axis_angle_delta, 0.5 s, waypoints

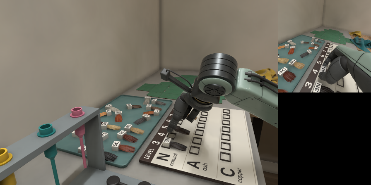R 343 212 857, 33 29 -90, 68 -73 1, 11, tips 20 35 148, 22 76 150, 8 54 76, -14 51 67. Base. Camera -118 514 1149, 88 -36 -32, -39 -92 -3

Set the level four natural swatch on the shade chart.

position: -0.1 0.1 -1.4; rotation: 0.17 0.39 -0.90 1.6; gripper: 0.0; thumb: 0.2 1.7 -0.5; index: 0.2 -1.6 -0.5; middle: 0.0 0.0 0.1; ring: 0.0 0.0 0.0
base: 0.0 0.0 0.0
